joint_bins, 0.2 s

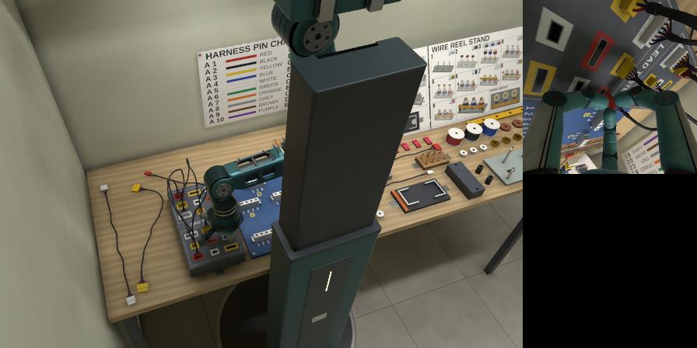R joints -91 -17 104 11 -90 91, 128 181 842, 49 -5 -87, 87 3 49, 12, tips 0 -11 136, 14 8 139, -14 8 139. Torso joints 830. Base. Camera -630 386 1924, 61 -26 -75, -38 -93 2

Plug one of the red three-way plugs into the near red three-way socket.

128 128 128 128 128 128 0 128 128 128 127 127 126 130 128 126 128 128 128 128
